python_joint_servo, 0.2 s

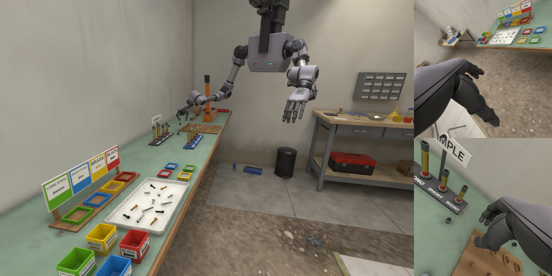R joints 1 20 85 -13 -67 62, 450 -489 103, -1 0 -100, 55 -83 -1, 36, tips 15 21 124, 23 72 125, 5 72 125, -11 40 66, -27 38 59. L joints 25 25 91 25 -79 1, 593 425 283, 0 0 -100, -100 0 0, 96, tips 15 12 123, 26 -105 124, 5 -106 125, -16 -106 122, -40 -102 103. Torso joints 647. Base. Camera 1518 722 464, -71 -63 -31, -66 75 2
right.servo_j([0.012, 0.343, 1.485, -0.219, -1.165, 1.090])
right.gripper.move(0.036)
right.move_thumb(0.015, 0.021, 0.124)
right.move_index(0.023, 0.072, 0.125)
right.move_middle(0.005, 0.072, 0.125)
right.move_ring(-0.011, 0.040, 0.066)
right.move_little(-0.027, 0.038, 0.059)
left.servo_j([0.429, 0.434, 1.594, 0.433, -1.375, 0.010])
left.gripper.move(0.096)
left.move_thumb(0.015, 0.012, 0.123)
left.move_index(0.026, -0.105, 0.124)
left.move_middle(0.005, -0.106, 0.125)
left.move_ring(-0.016, -0.106, 0.122)
left.move_little(-0.040, -0.102, 0.103)
torso.move(0.647)
base.move(0.000, 0.000, 0.000)

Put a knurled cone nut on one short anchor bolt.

right.servo_j([-0.055, 0.451, 1.457, -0.162, -1.157, 1.244])
right.move_thumb(0.015, 0.022, 0.124)
right.move_ring(-0.011, 0.041, 0.065)
left.servo_j([0.429, 0.433, 1.594, 0.431, -1.375, 0.010])
